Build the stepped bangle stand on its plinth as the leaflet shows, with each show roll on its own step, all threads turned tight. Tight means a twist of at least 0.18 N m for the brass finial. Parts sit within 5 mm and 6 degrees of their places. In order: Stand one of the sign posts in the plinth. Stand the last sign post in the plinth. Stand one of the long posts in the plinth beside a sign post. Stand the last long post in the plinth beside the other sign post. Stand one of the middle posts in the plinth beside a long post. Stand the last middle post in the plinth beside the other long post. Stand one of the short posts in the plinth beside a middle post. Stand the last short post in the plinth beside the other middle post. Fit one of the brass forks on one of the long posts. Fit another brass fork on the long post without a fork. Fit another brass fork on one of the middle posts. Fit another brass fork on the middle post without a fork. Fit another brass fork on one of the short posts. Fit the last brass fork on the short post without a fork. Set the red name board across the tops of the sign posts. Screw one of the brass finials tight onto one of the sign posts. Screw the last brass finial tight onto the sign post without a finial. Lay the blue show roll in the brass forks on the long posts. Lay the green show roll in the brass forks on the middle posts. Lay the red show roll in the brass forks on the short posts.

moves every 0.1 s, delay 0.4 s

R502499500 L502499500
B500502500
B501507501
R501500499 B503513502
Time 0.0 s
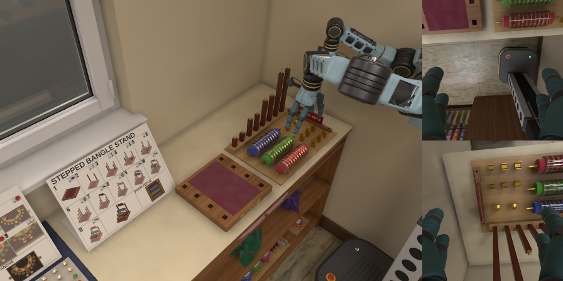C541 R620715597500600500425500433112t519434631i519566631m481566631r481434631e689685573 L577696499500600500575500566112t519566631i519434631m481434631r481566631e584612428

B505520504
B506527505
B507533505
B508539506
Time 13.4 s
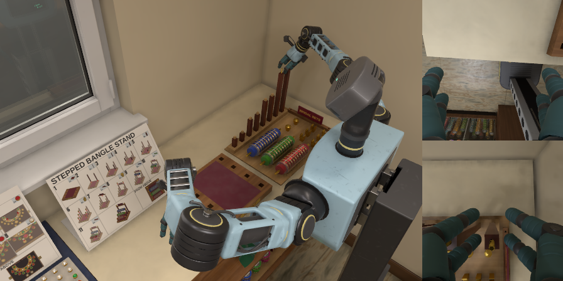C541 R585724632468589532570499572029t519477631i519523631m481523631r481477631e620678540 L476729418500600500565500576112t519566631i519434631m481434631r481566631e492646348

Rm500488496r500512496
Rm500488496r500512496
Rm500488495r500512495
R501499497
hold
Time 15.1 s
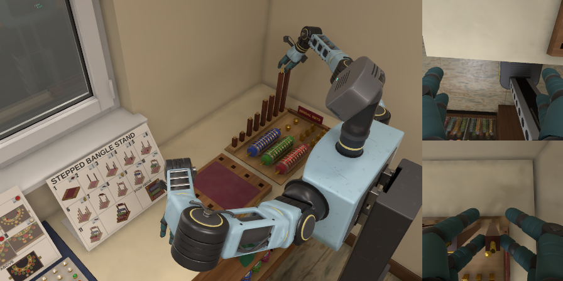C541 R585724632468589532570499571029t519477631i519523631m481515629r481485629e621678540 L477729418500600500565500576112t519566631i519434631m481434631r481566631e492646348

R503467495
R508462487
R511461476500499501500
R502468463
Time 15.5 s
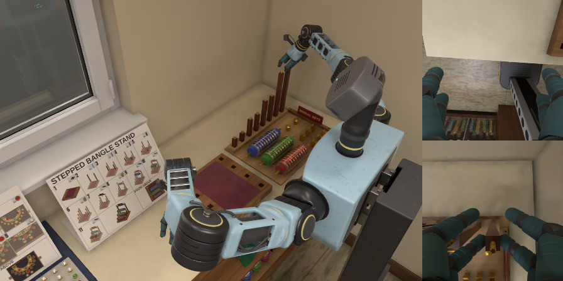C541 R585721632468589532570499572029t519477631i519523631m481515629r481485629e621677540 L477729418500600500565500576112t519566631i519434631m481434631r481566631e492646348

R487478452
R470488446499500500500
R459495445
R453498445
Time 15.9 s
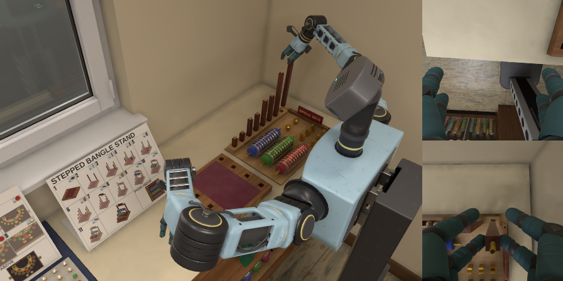C541 R587709628468589532570499572030t519477631i519523631m481515629r481485629e628674539 L476729418500600500565500576112t519566631i519434631m481434631r481566631e492646348

R452500446
R452500446
R453500446
R453499446
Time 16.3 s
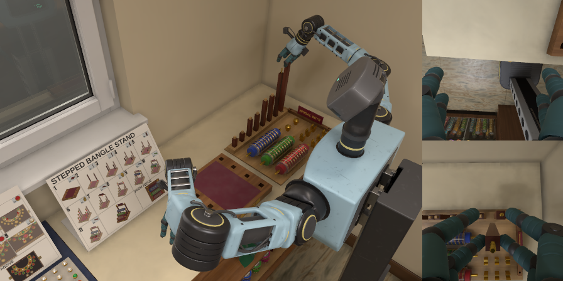C541 R577705611468589533570499571030t519477631i519523631m481515629r481485629e642675536 L477729418500600500565500576112t519566631i519434631m481434631r481566631e492646348

R452499447
R452499447e478496505
R452500447
R453499447
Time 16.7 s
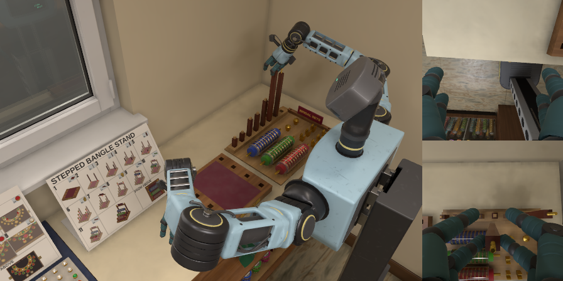C541 R561705594468589533570499571030t519477631i519523631m481515629r481485629e642676536 L477729418500600500565500576112t519566631i519434631m481434631r481566631e492646348

R454499448
R454500448
R453501448
R453502448
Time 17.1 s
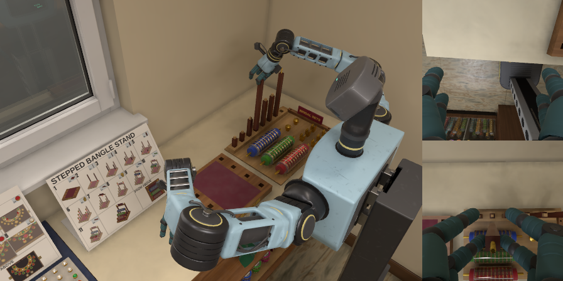C541 R544705577468589532570499571030t519477631i519523631m481515629r481485629e635675538 L476729418500600500565500576112t519566631i519434631m481434631r481566631e492645348

R452503449
R452505450
R452507450e448496489
R452508450
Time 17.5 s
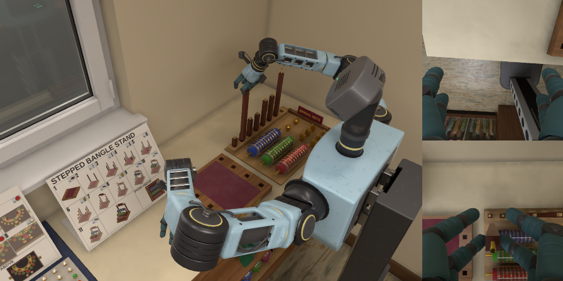C541 R528705560468589532570499572030t519477631i519523631m481515629r481485629e622674539 L476729418500600500565500576112t519566631i519434631m481434631r481566631e492645348

R453507451
R453507451
R453507451
R453507450
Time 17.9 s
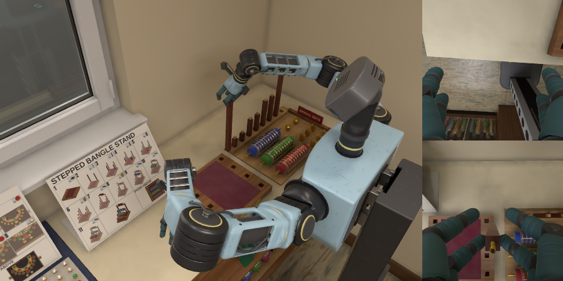C541 R511708544468589532570499572030t519477631i519523631m481515629r481485629e605674538 L476729418500600500565500576112t519566631i519434631m481434631r481566631e492645348

R453507451
R455507452
R458507455
R464507460
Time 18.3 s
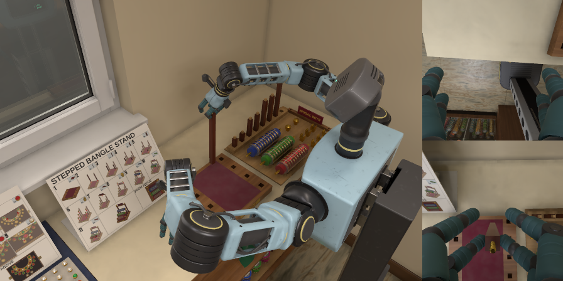C541 R494710528468589532570499572030t519477631i519523631m481515629r481485629e587673531 L476729417500600500565500576112t519566631i519434631m481434631r481566631e493646348

R471506467
R478505475
R485504482
R492503490
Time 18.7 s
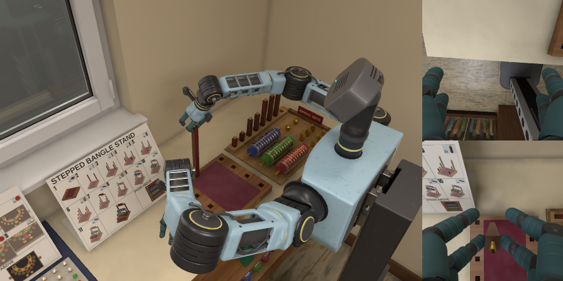C541 R478713512469589532570499572030t519477631i519523631m481515629r481485629e571673518 L476729417500600500565500576112t519566631i519434631m481434631r481566631e493646348

hold
hold
R502499500
hold
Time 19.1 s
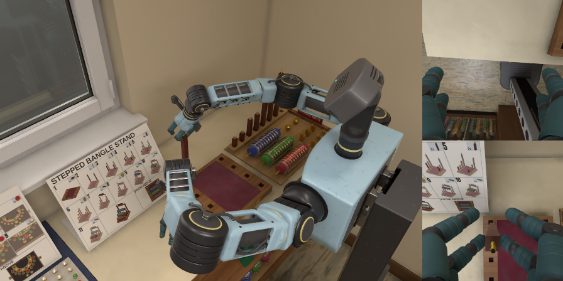C541 R470715503468589532570499572030t519477631i519523631m481515629r481485629e562673507 L476729417500600500565500576112t519566631i519434631m481434631r481566631e493646348

hold
hold
hold
R503499502
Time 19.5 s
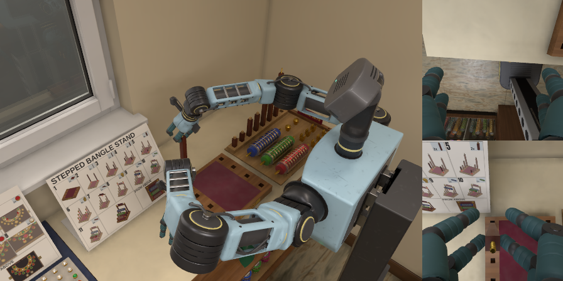C541 R470715503468589532570500572030t519477631i519523631m481515629r481485629e561673506 L476729417500600500565500576112t519566631i519434631m481434631r481566631e493646348

hold
R503500502
hold
hold
hold
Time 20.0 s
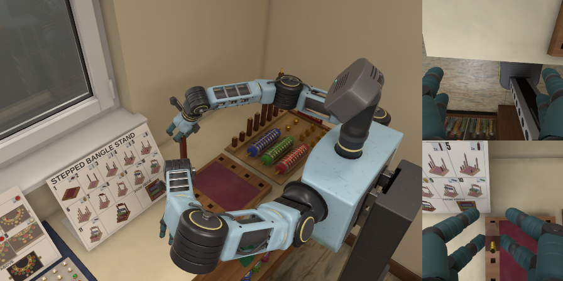C541 R470715503468589532570500572030t519477631i519523631m481515629r481485629e561673506 L476729417500600500565500576112t519566631i519434631m481434631r481566631e493646348

hold
R501500501
R501501502
R500501502
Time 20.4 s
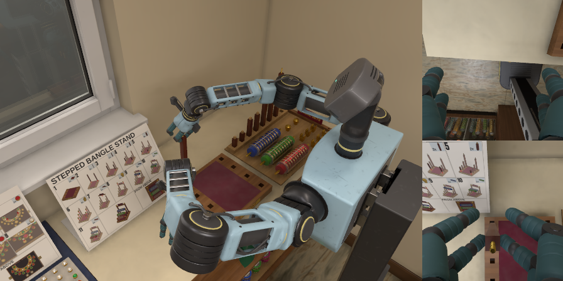C541 R470715503468589532570500572030t519477631i519523631m481515629r481485629e562673507 L476729417500600500565500576112t519566631i519434631m481434631r481566631e493646348

R500501501
R500501501
R500501501
R501501501
R501501501
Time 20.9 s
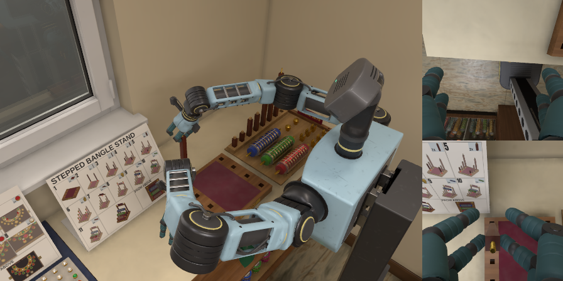C541 R469716504468589532570500572030t519477631i519523631m481515629r481485629e561674506 L476729417500600500565500576112t519566631i519434631m481434631r481566631e493646348

R502502500
R502504500
R502506500
R502509500
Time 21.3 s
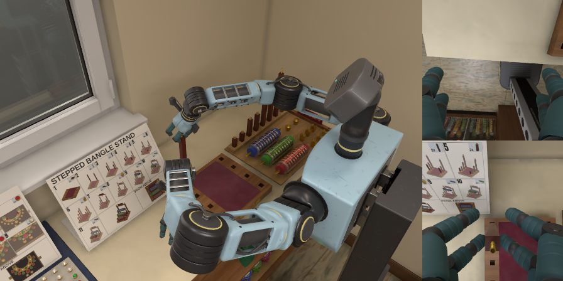C541 R469717504468589532570500572030t519477631i519523631m481515629r481485629e561674506 L476729417500600500565500576112t519566631i519434631m481434631r481566631e493646348

R502511500
R502513500
R502513500
R502509500
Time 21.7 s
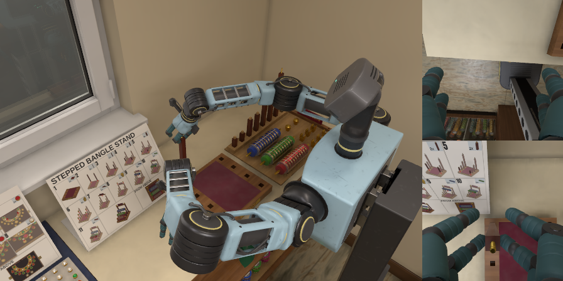C541 R469718504468589532570500572030t519477631i519523631m481515629r481485629e561675506 L476729417500600500565500576112t519566631i519434631m481434631r481566631e493646348

hold
hold
hold
Rm500507500r500493500
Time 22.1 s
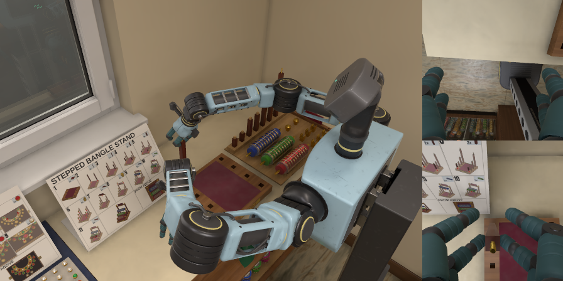C541 R469722504468589532570500572030t519477631i519523631m481515629r481485629e561676506 L476729417500600500565500576112t519566631i519434631m481434631r481566631e493646348

Rm500505499r500494499
hold
R502500500m500507500r500493500
Rm500505501r500496501
Rm500503502r500498502
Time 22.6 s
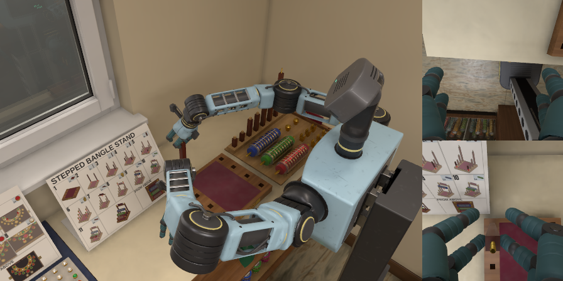C541 R469724504468589532570500572030t519477631i519523631m481515629r481485629e561677506 L476729417500600500565500576112t519566631i519434631m481434631r481566631e493646348

hold
hold
Rm500499501
hold
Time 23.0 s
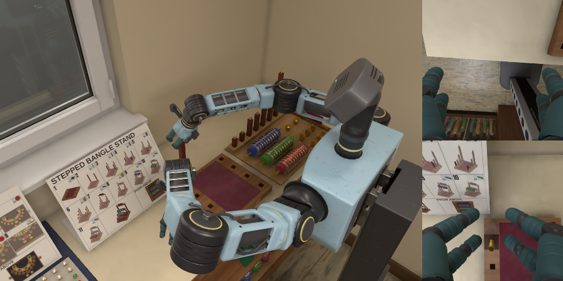C541 R469724504468589532570500572030t519477631i519523631m481522629r481477629e561677506 L476729417500600500565500576112t519566631i519434631m481434631r481566631e493646348

hold
R504488499
R506475497
R508459495
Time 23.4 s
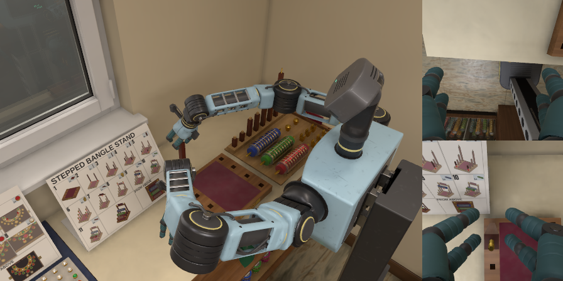C541 R469724504468589532570500572030t519477631i519523631m481523631r481477631e561677506 L476729417500600500565500576112t519566631i519434631m481434631r481566631e493646348

R512451496
R523457510
R535470527
R545485542
R550494549
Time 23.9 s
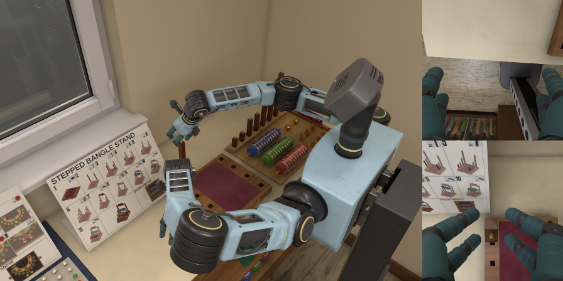C541 R470717503467589532570500572030t519477631i519523631m481522631r481477631e562674507 L476729417500600500565500576112t519566631i519434631m481434631r481566631e493646348

R551499551
R551501551499500499500
R551501551
R551501551
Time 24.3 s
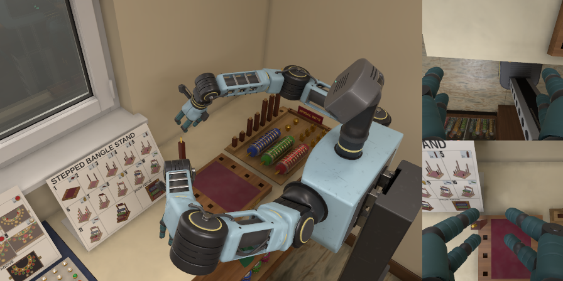C541 R479705509467589532569500572030t519477631i519523631m481522631r481477631e569669516 L476729417500600500565500576112t519566631i519434631m481434631r481566631e493646348

R551500551
R551501552
R551501552
R551502551
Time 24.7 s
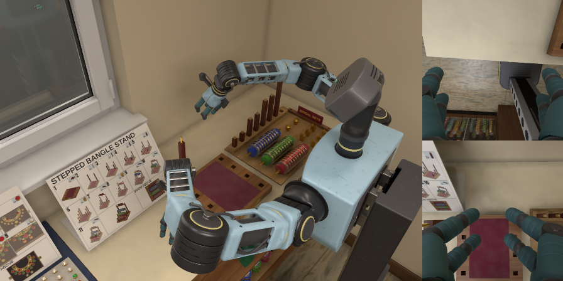C541 R495705526467589531569501572030t519477631i519523631m481522631r481477631e586670530 L476729418500600500565500576112t519566631i519434631m481434631r481566631e493646348

R551501551
R550501550
R550503550
R550504550
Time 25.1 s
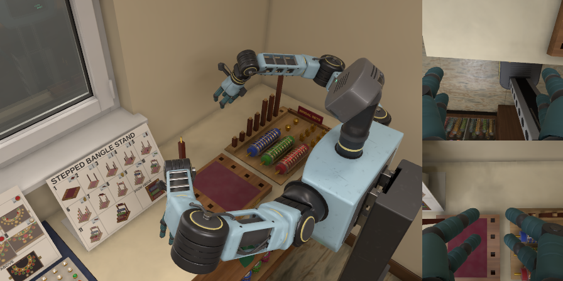C541 R512705543467589531569501572030t519477631i519523631m481522631r481477631e605673538 L476729417500600500565500576112t519566631i519434631m481434631r481566631e493646348

R550505551
R549505550
R549506550
R549505550
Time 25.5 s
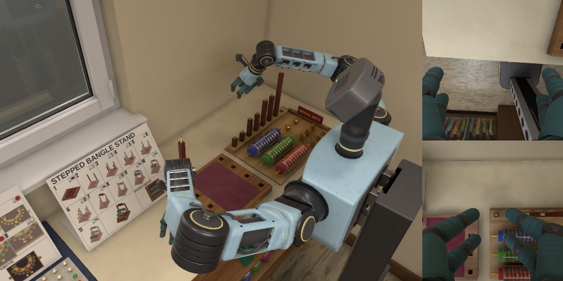C541 R529706560467589531569501572030t519477631i519523631m481522631r481477631e622675539 L476729418500600500565500576112t519566631i519434631m481434631r481566631e493646348

R549505550e525498493
R549505550e521498494
R549505550
R549506549
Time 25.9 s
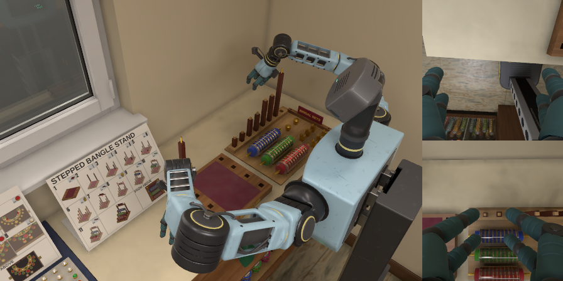C541 R546708577467589531569501572030t519477631i519523631m481522631r481477631e635677538 L476729418500600500565500576112t519566631i519434631m481434631r481566631e493646348

R546505549
R541506547
R532507543
R523508538
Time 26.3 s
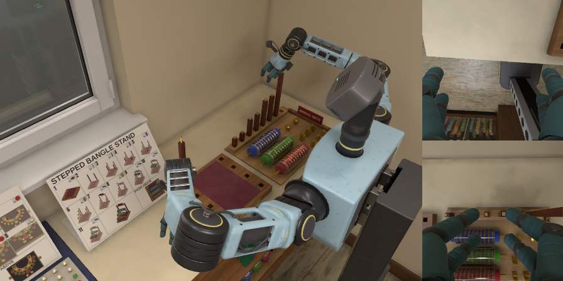C541 R562710594467589531569501572030t519477631i519523631m481522631r481477631e643676536 L477729418500600500565500576112t519566631i519434631m481434631r481566631e492646348

R513508530
R507506522
R503503512
hold
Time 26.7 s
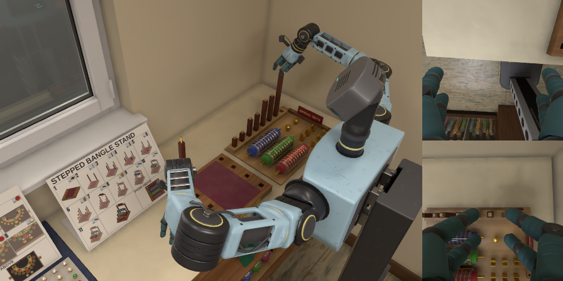C541 R576712610467589530569501572030t519477631i519523631m481522631r481477631e643677536 L477729418500600500565500576112t519566631i519434631m481434631r481566631e492646348

hold
hold
hold
hold
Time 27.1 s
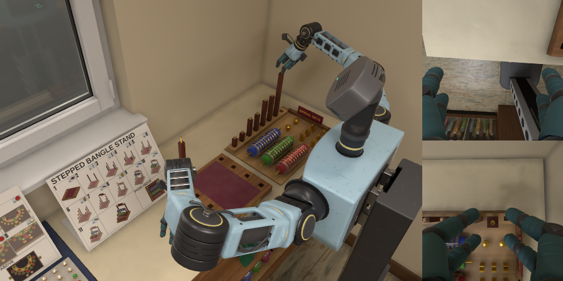C541 R580715619467589530569501572030t519477631i519523631m481522631r481477631e638677537 L476729418500600500565500576112t519566631i519434631m481434631r481566631e492646348

hold
hold
R498499498
hold
hold
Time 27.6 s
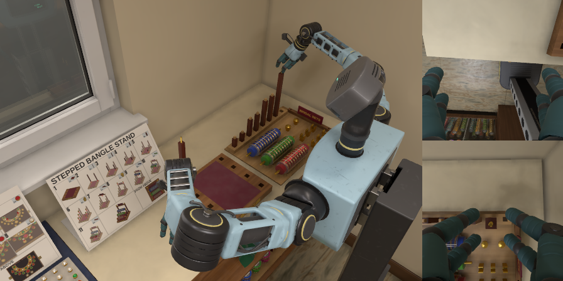C541 R580715620467589531569500572030t519477631i519523631m481522631r481477631e637677537 L476729418500600500565500576112t519566631i519434631m481434631r481566631e492646348

R500499498
hold
hold
R498505500
R496512503
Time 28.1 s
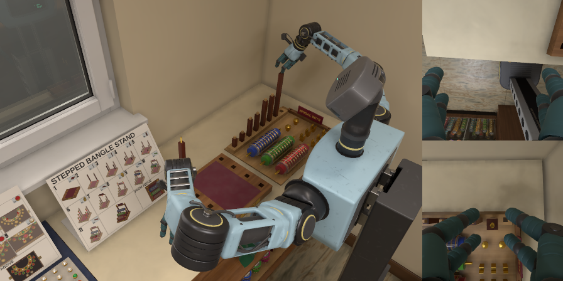C541 R580715620468589531569500572030t519477631i519523631m481522631r481477631e637677537 L476729418500600500565500576112t519566631i519434631m481434631r481566631e492646348

R493518505
R493520506
R493518504501500500500
R495513503
R497508501
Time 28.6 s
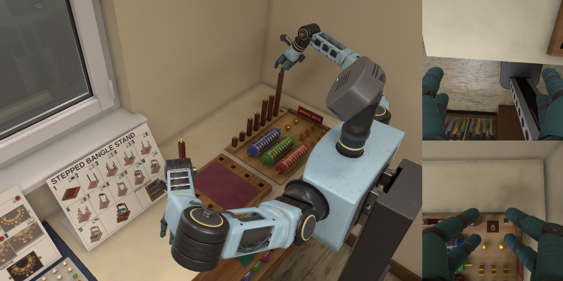C541 R579717620467589531570500572030t519477631i519523631m481522631r481477631e636678538 L477729418500600500565500576112t519566631i519434631m481434631r481566631e492646348

hold
hold
hold
Rm500493500r500507501
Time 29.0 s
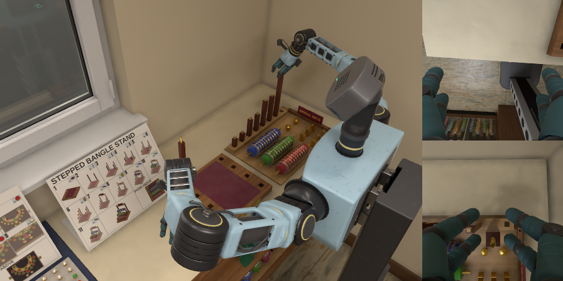C541 R576723622468589531569500572030t519477631i519523631m481522631r481477631e633680538 L476729418500600500565500576112t519566631i519434631m481434631r481566631e492646348

Rm500488496r500512496
Rm500488496r500512496
Rm500488496r500512496
Rm500488495r500512495
hold
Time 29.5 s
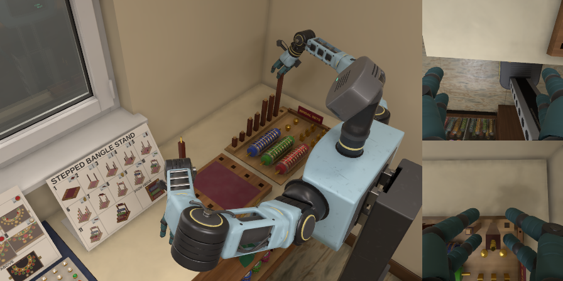C541 R576724623467589532570500572030t519477631i519523631m481520631r481480631e632680538 L476729418500600500565500576112t519566631i519434631m481434631r481566631e492646348

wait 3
R501492498
R501484498
R502473497
R503466494
R508461485
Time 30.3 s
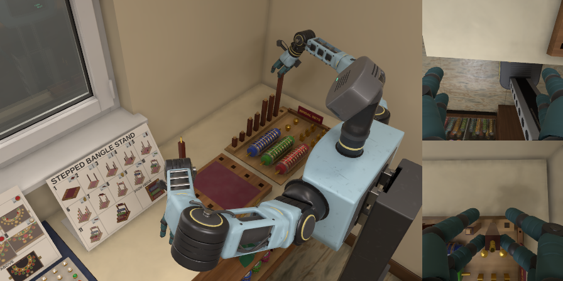C541 R576724623467589532570500572030t519477631i519523631m481514629r481485629e632680538 L477729418500600500565500576112t519566631i519434631m481434631r481566631e492646348

R510461475
R499468462
R483478452
R466488446
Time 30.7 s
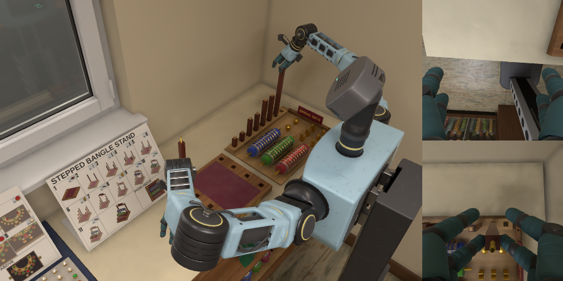C541 R577716622467589532570500572030t519477631i519523631m481514629r481485629e633678538 L476729418500600500565500576112t519566631i519434631m481434631r481566631e492646348

R456495445
R451499445
R450500445e488498503
R451500445e482495505
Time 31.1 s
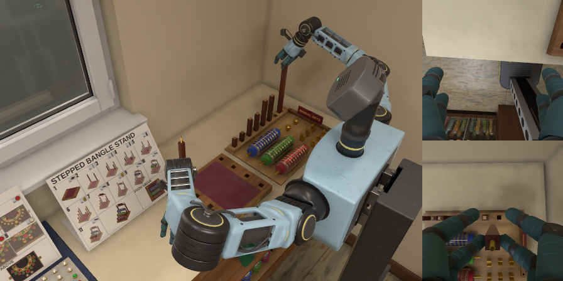C541 R575706610468589533570499572030t519477631i519523631m481514629r481485629e641676536 L477729418500600500565500576112t519566631i519434631m481434631r481566631e492646348

R451499445
R451499446
R451500446
R452500446
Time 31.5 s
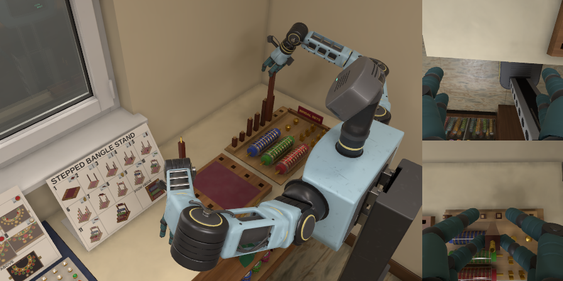C541 R559705592468589533570499572030t519477631i519523631m481514629r481485629e641676536 L476729418500600500565500576112t519566631i519434631m481434631r481566631e492645348

R452500446
R452503448
R452507450
R453515454
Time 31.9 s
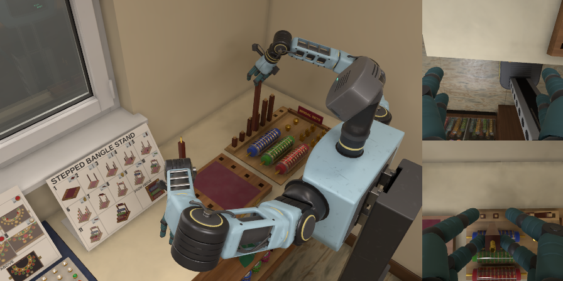C541 R542705575468589532570499572030t519477631i519523631m481514629r481485629e633675538 L476729418500600500565500576112t519566631i519434631m481434631r481566631e492645348

R455520458
R461521464
R468518469
R477513476
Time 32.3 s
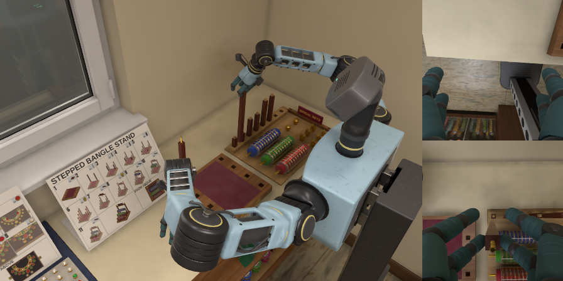C541 R525707558468589532570499572030t519477631i519523631m481514629r481485629e619674540 L476729418500600500565500576112t519566631i519434631m481434631r481566631e492645348

R484509482e482499495
R492505489e489499497
R497501494
hold
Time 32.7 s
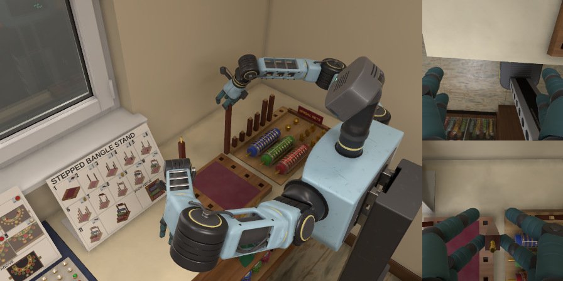C541 R511714546468589532570499572030t519477631i519523631m481514629r481485629e606676538 L476729418500600500565500576112t519566631i519434631m481434631r481566631e492645348

hold
hold
hold
hold
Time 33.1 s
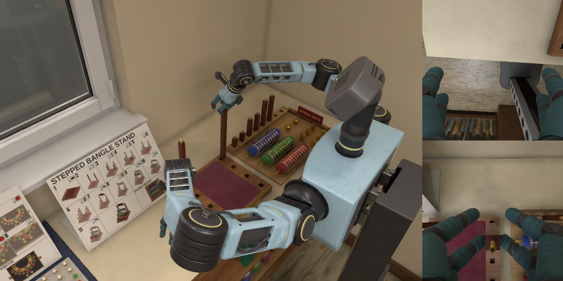C541 R508715543468589532570500572030t519477631i519523631m481514629r481485629e601676537 L476729417500600500565500576112t519566631i519434631m481434631r481566631e492645348

R502499501
R503500501
hold
hold
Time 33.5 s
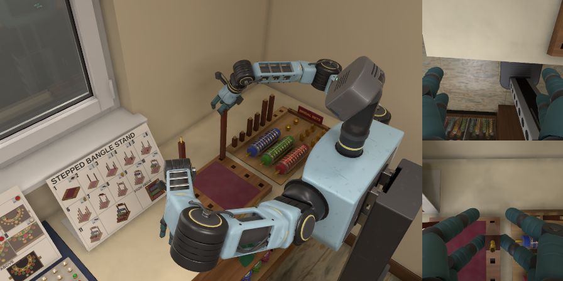C541 R508715543468589532570500572030t519477631i519523631m481514629r481485629e601676537 L476729418500600500565500576112t519566631i519434631m481434631r481566631e492645348

hold
R501500500
R500500500
R499501501
